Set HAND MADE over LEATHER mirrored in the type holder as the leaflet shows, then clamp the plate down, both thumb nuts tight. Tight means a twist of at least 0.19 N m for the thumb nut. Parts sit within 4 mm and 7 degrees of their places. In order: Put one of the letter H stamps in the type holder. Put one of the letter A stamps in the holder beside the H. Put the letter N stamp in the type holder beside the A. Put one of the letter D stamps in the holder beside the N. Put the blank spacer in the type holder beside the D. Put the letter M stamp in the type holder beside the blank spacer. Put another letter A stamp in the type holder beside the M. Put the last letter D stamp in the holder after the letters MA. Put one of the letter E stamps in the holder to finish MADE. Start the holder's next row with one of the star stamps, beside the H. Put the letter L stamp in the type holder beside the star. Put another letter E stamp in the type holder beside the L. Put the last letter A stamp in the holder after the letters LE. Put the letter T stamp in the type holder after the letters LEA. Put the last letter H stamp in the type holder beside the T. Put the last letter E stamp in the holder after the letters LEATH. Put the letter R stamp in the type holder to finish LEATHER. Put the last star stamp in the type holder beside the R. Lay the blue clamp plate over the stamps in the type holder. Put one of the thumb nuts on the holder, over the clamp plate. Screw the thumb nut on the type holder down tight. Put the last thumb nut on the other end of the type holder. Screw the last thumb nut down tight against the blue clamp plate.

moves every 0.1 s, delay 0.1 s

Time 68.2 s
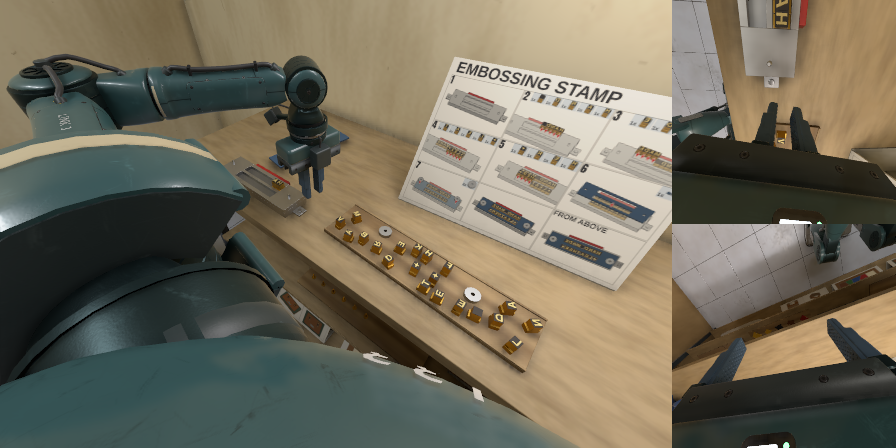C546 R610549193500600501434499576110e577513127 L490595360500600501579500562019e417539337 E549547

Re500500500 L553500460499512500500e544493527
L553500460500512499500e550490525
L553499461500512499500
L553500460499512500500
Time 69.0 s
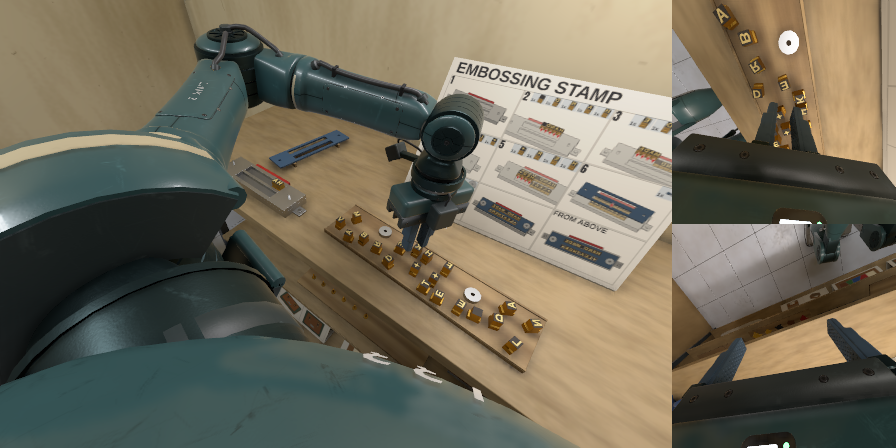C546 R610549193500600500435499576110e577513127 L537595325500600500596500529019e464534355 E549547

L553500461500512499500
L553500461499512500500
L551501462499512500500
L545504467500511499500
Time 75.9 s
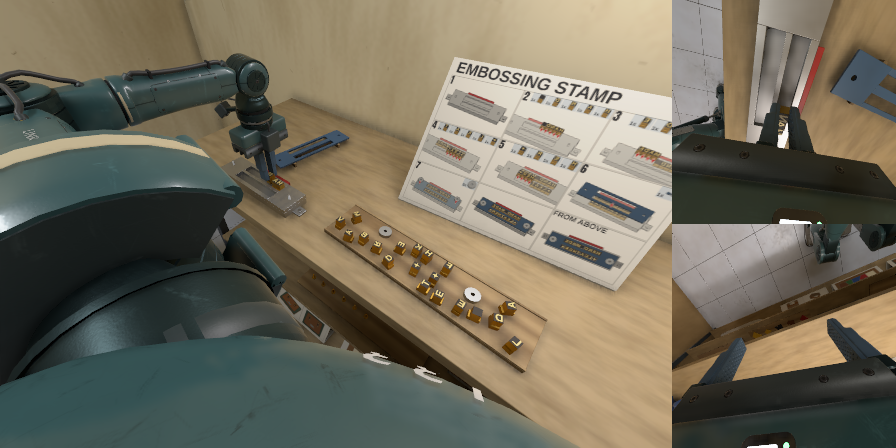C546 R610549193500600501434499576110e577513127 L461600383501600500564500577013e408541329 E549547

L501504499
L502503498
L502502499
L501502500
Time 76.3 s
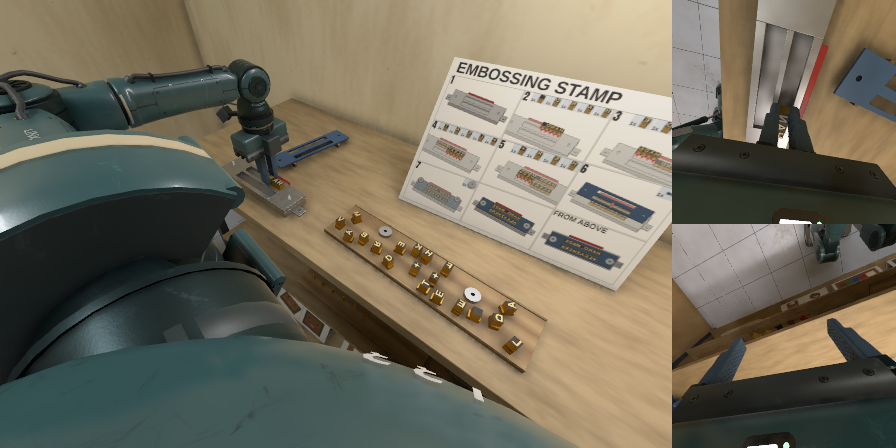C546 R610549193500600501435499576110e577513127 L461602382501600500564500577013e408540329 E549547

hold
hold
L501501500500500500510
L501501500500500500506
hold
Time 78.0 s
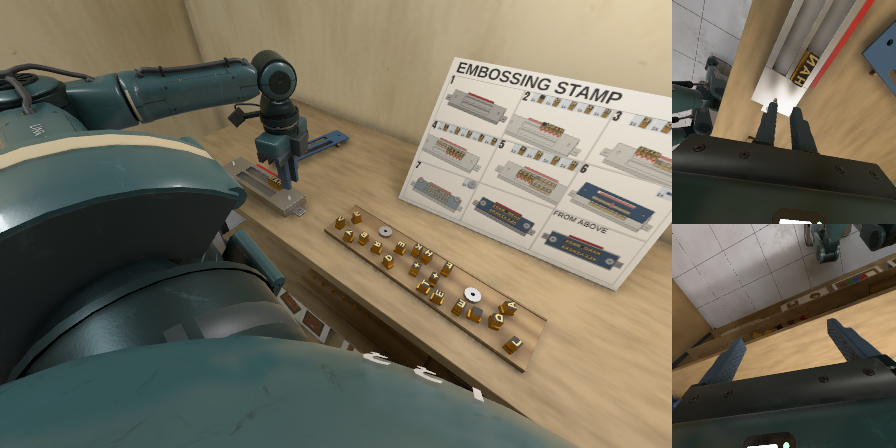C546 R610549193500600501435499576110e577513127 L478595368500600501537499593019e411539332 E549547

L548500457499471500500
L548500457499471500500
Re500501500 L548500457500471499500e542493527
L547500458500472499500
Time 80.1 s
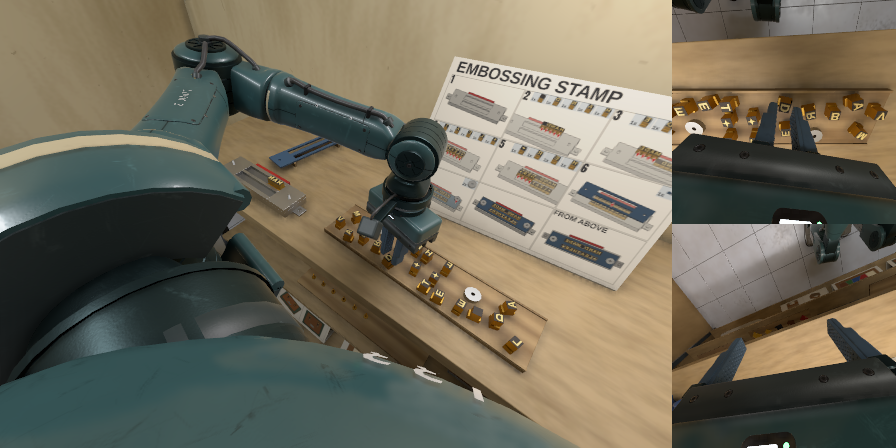C546 R610549193500600501435499576110e577513127 L525602326500600500444500583019e456537355 E549547

L500503500
hold
hold
L500500500499500500481
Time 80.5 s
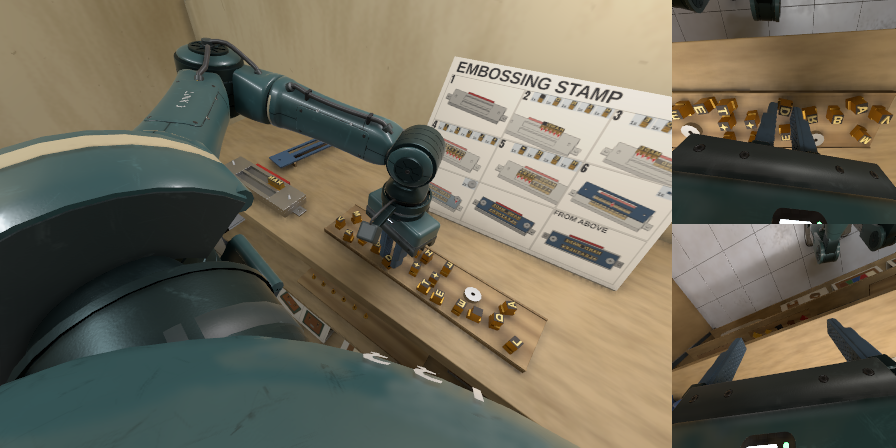C546 R610549193500600501435499576110e577513127 L525604326500600500444500583019e456537355 E549547

hold
hold
hold
hold
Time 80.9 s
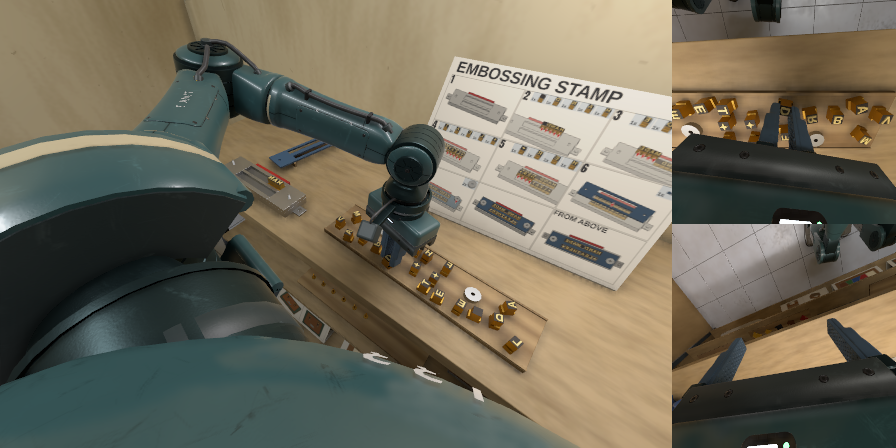C546 R610549193500600501435499576110e577513127 L525604326500600499444500583013e456537355 E549547

hold
L500495500
L500489500
L500482500
L500478500500499500500e500489499
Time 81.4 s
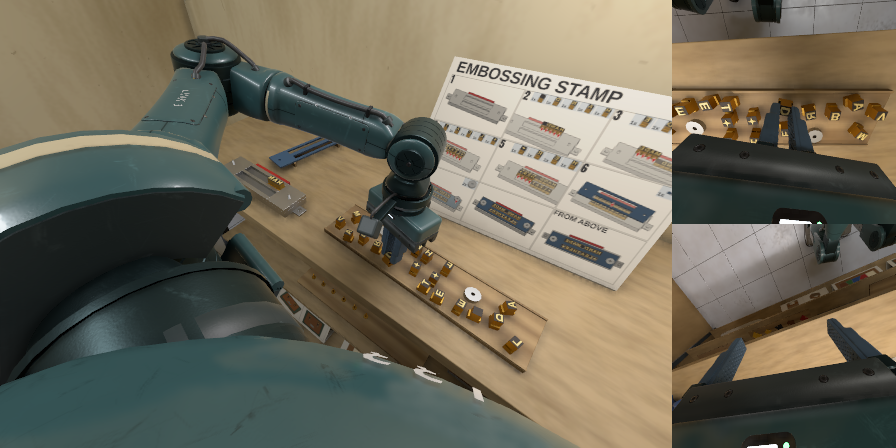C546 R610549193500600501435499576110e577513127 L525601326500600499444500583013e456537355 E549547

L498478502500497500500
L494481506500495500500
L487489511500490500500
L480496517500485500500
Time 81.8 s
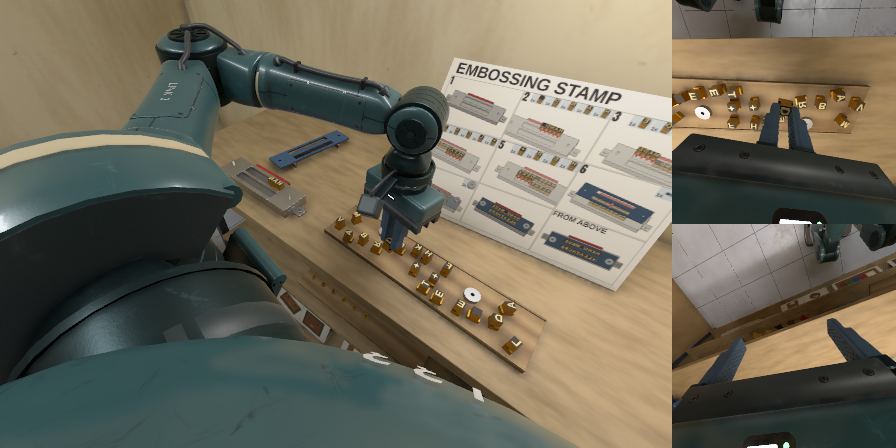C546 R610549193500600501435499576110e577513127 L523593328500600500440500580013e453533354 E549547

L473499523500479500500
L467500529500474501500
L461500535500469501500
L457500538501466500500
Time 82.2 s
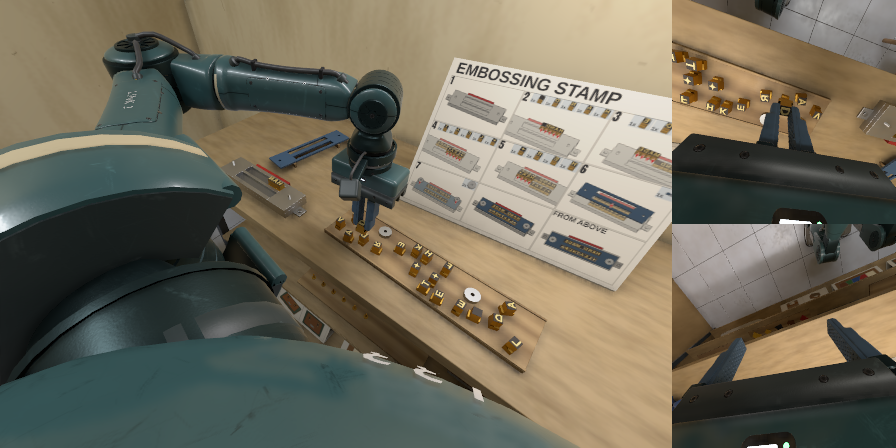C546 R610549193500600501435499576110e577513127 L510592339500600499416500555013e438535350 E549547

L455500539501464500500
L455500540500464501500
L455500540500464501500
L455500540500464500500e474507477
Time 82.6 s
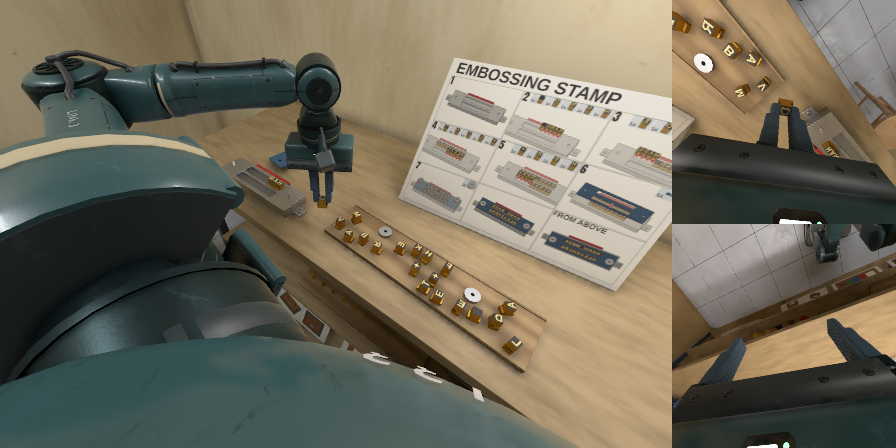C546 R610549193500600501435499576110e577513127 L491592356500600499400500503013e419538339 E549547

L455500540501465500500e479507480
L456500539501465500500e485505484
L460501536500468501500e490504489
L464502532500472501500
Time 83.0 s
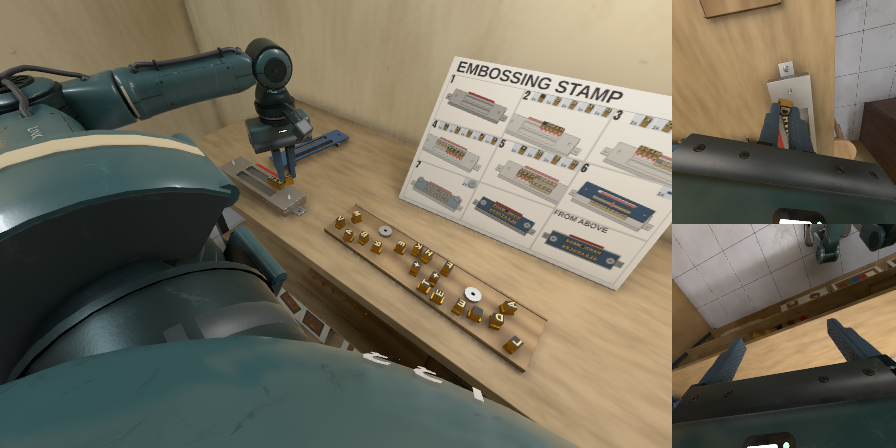C546 R610549193500600501435499576110e577513127 L471592373501600500412501452013e410540331 E549547

L471505526500477500500
L478508520501482500500
L485509513501488501500
L491507508500493501500
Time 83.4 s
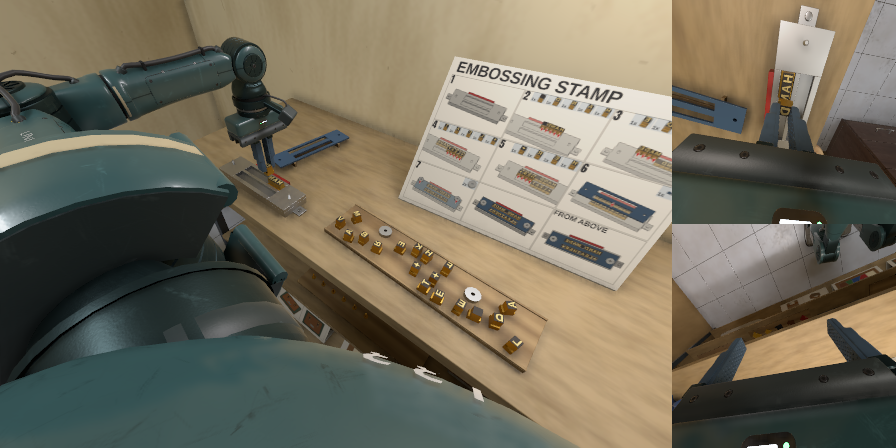C546 R610549193500600501435499576110e577513127 L460594384501600500432500426013e408541329 E549547

L496504504500497500500
hold
hold
hold
L500501500
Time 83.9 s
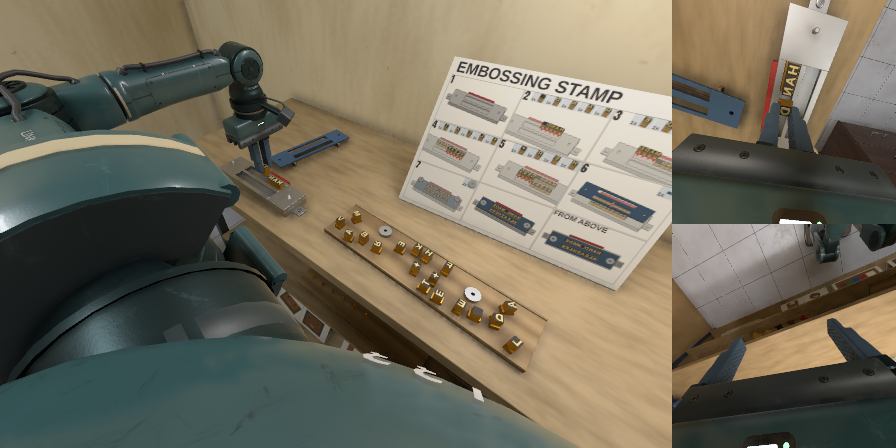C546 R610549193500600501435499576110e577513127 L458596385500600500436500424013e408541329 E549547

L500503500
L500505500
L500505500
L500505500
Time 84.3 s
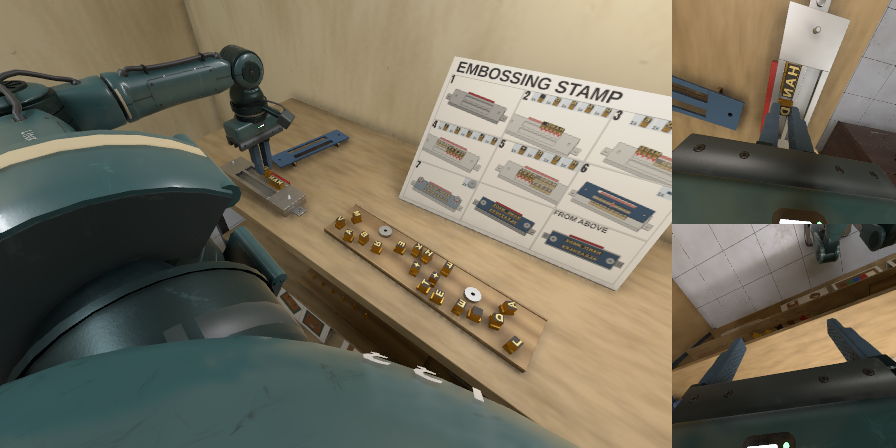C546 R610549193500600501435499576110e577513127 L458597385500600500436500424013e408541329 E549547

L500506500
L500506500
L500505500
L500505500
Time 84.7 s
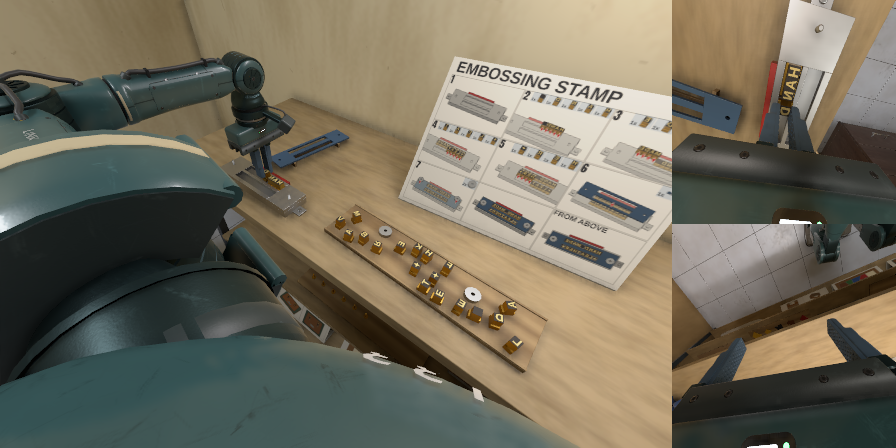C546 R610549193500600501435499576110e577513127 L458600385500600500435500424013e408541329 E549547

L501505499
L502504498
L502503498
hold
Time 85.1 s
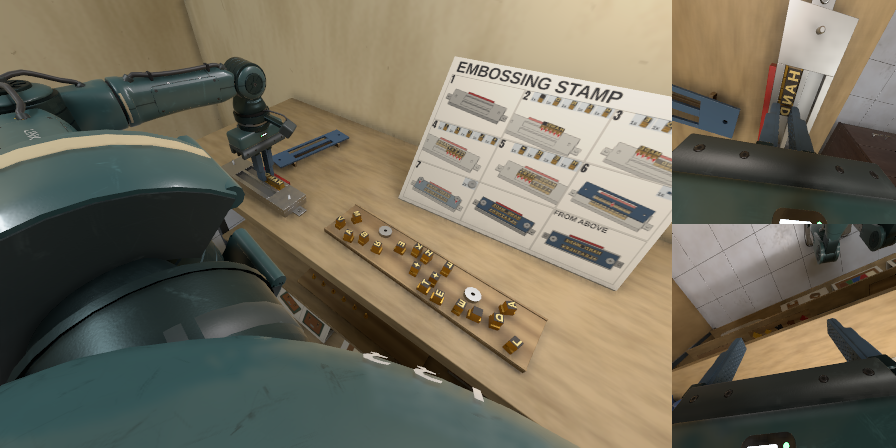C546 R610549193500600501435499576110e577513127 L459602385500600500436500424013e408540329 E549547

L500501500
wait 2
L500501500500500500510
L500501500500500500506
hold
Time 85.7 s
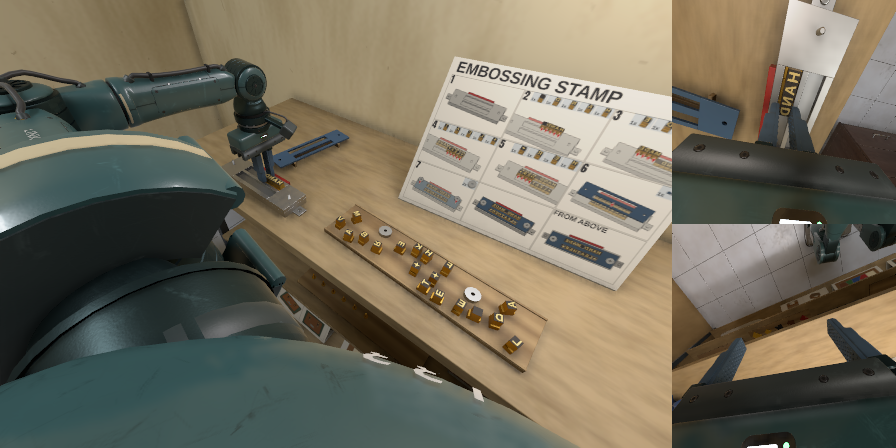C546 R610549193500600501435499576110e577513127 L459602385500600500436500424019e408540329 E549547

hold
L500496500
L500489500
L502484499
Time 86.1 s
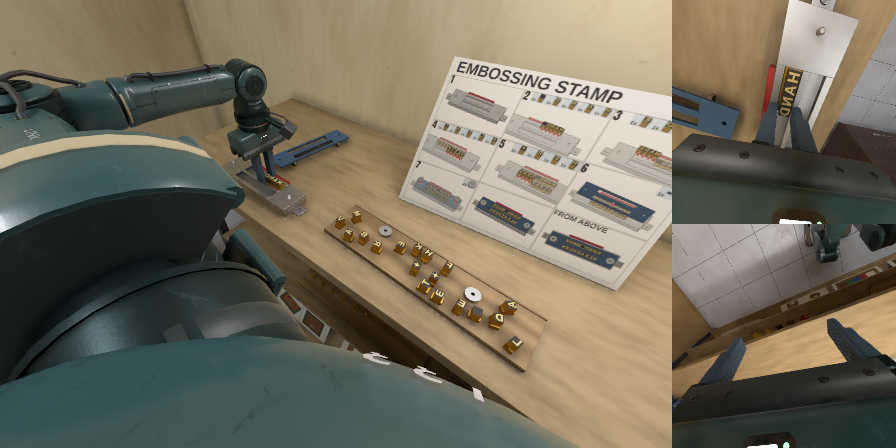C546 R610549193500600501435499576110e577513127 L459602384500600500436500424019e408540329 E549547

L505484496500502500500
L510488491500505500500
L517494484500507500500
L526498478500510500500
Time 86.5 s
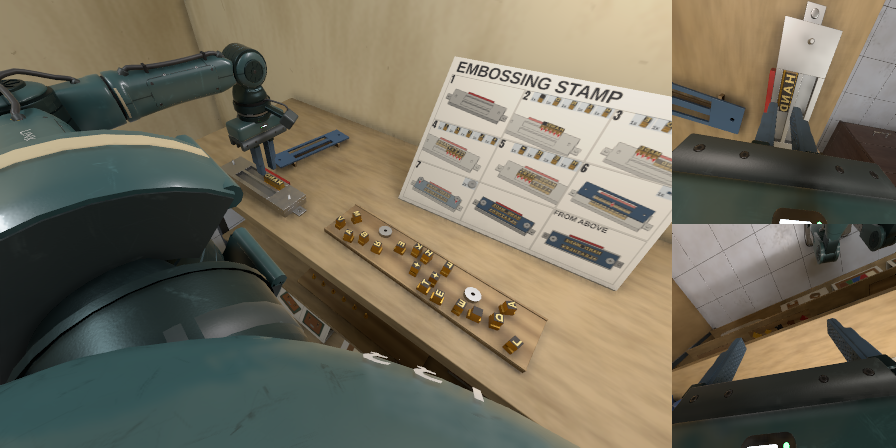C546 R610549193500600501435499576110e577513127 L461596383500600500433500426019e408540329 E549547

L534500471500514500500
L541500464500517500500
L546500460500519500500
L548500458499521500500
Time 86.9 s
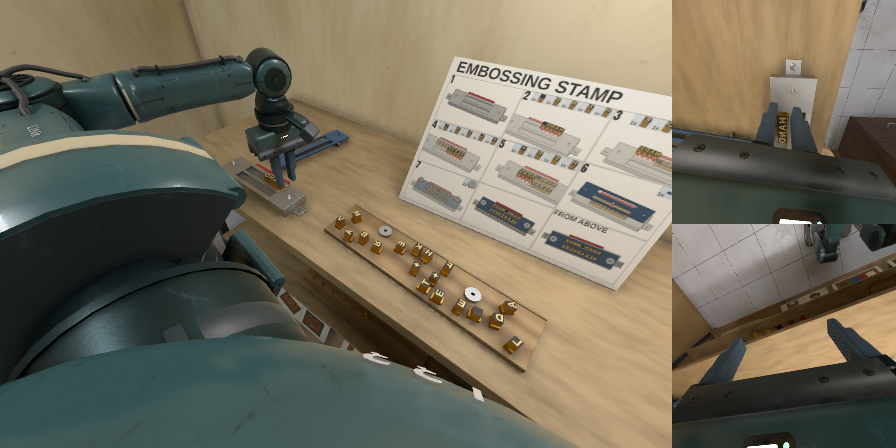C546 R610549193500600501435499576110e577513127 L475595370500600501419501441019e410539331 E549547

L549500457499521500500
L550500456499521500500
Re500500500 L550500456500521500500e541492528
L550500456500521499500
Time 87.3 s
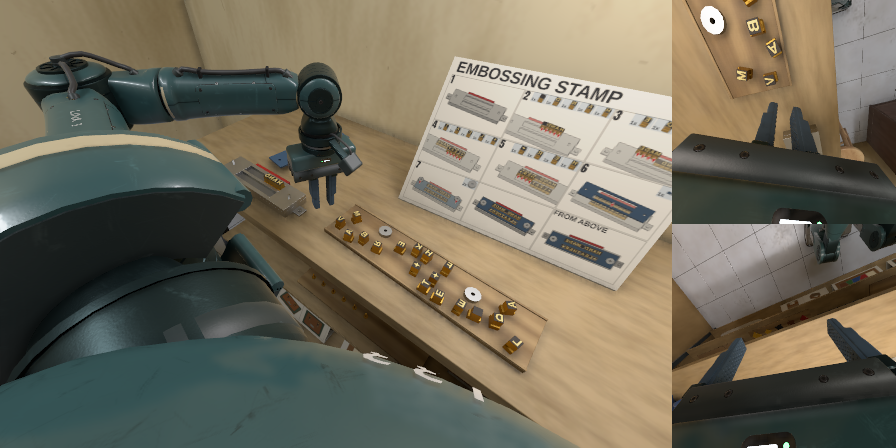C546 R610549193500600501435499576110e577513127 L496595351500600500405500469019e422538341 E549547

L549499458500520499500
L549500457499520500500
L550500457499521500500
L550500456499521500500e570493511
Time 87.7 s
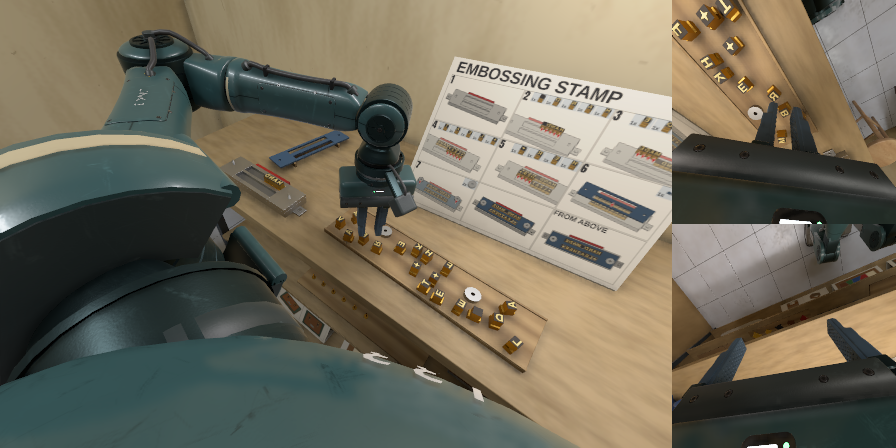C546 R610549193500600501435499576110e578513127 L518595332500600500400500500019e446534352 E549547

L549500456500521499500e571492503
L548500459500520499500e569495496
L544501462500518499500e562498491
L539503467499516499500
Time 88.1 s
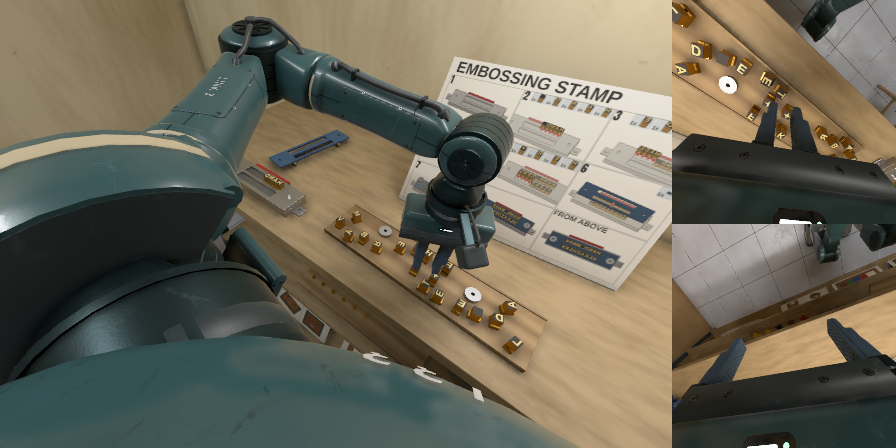C546 R610549193500600501434499576110e577513127 L539595314499600500405499531019e476532354 E549547

L531506474499513499500
L523508481500509500500
L515507488500506500500
L508505493
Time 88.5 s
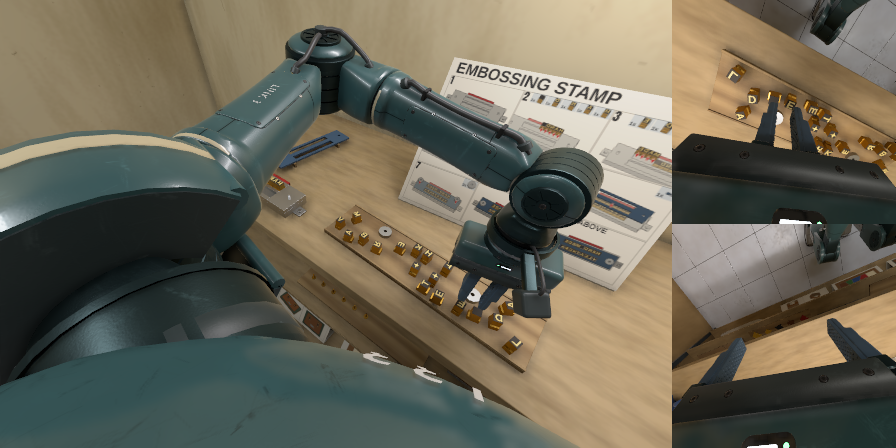C546 R610549193500600501434499576110e577513127 L553598301499600500413500549019e496533349 E549547

L503503498500501499500
L500501500
hold
hold
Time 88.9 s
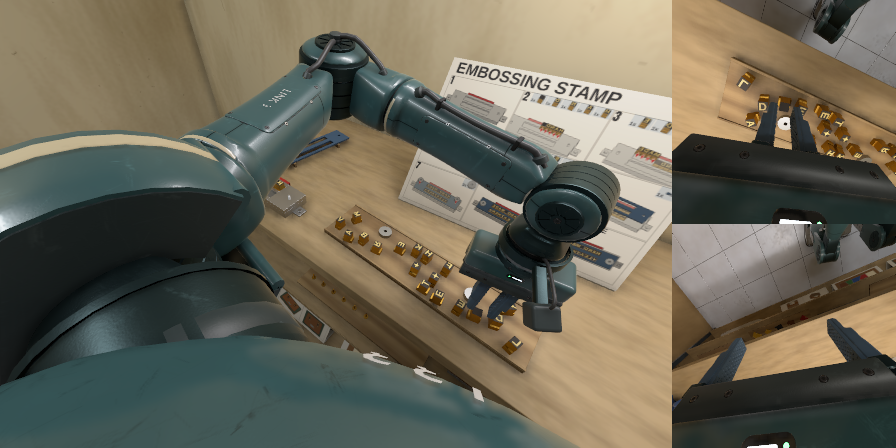C546 R610549193500600501434499576110e577513127 L555599300500600500414500551019e498534348 E549547

L500500500500504500500
L500500500500509500500
L500500500500516500500
L500500500500524500500
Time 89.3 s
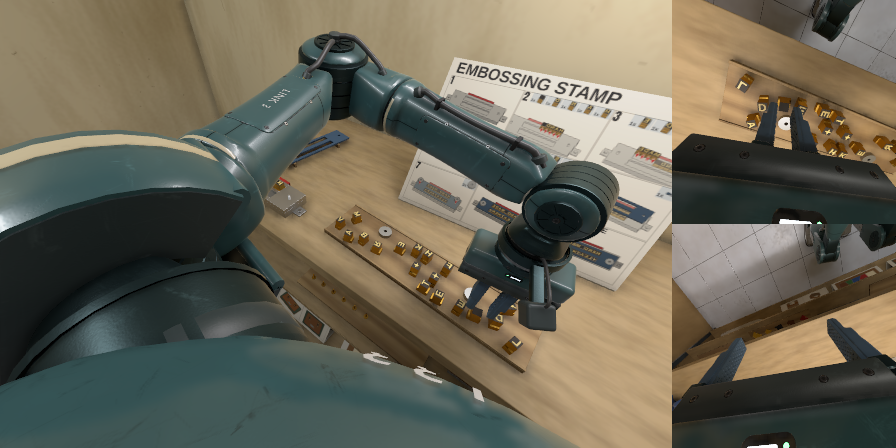C546 R610549193500600501435499576110e577513127 L555599300500600500418500557019e498534348 E549547

L500500500500533500500e501498499
L500500500500540500500
L500499500500545500500
L500500500500547500500
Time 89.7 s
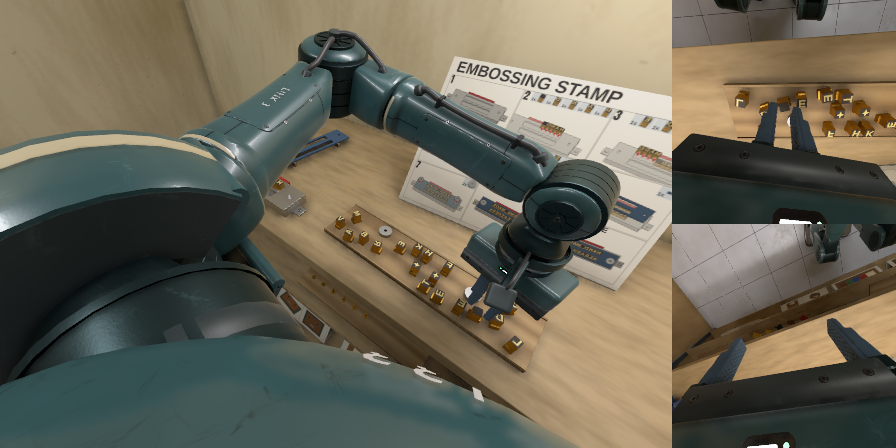C546 R610549193500600501434499576110e578513127 L555599300500600500453500588019e498534348 E549547

L500500500500547500500e500500500
L500500500500544500500
L500500500500537500500
L500500500500529500500
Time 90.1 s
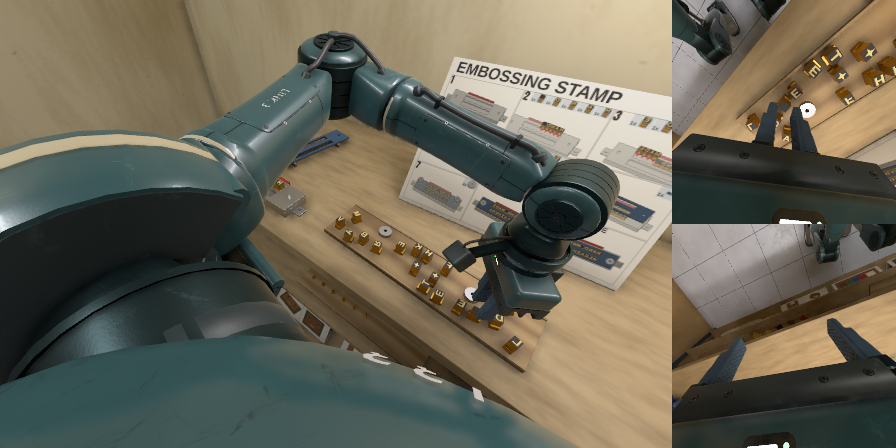C546 R610549193500600501435499576110e577513127 L555599300500600499519501598019e498534349 E549547

L501500500500520500500
L500500500500512500500e500497500
L500500500
hold
